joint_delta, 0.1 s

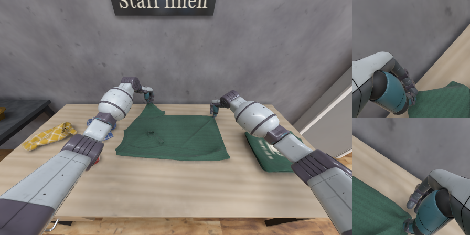R joints 70 39 -48 81 37 -62 32, 886 -290 845, 2 0 -100, 100 0 2, 24, tips 21 36 153, 30 81 155, 6 80 155. L joints 76 21 -30 60 42 -63 -8, 980 214 896, 5 -2 -100, -93 37 -5, 0, tips 22 -56 150, 31 -68 153, 6 -66 153. Torso joints 483. Base. Head 0 43. Camera 197 0 1452, 73 0 -68, 0 -100 0

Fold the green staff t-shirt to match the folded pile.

R501496499491501501496501t500500500i500500499m500500500 Lt502488495i499510495m500503499 B500500500 E500500
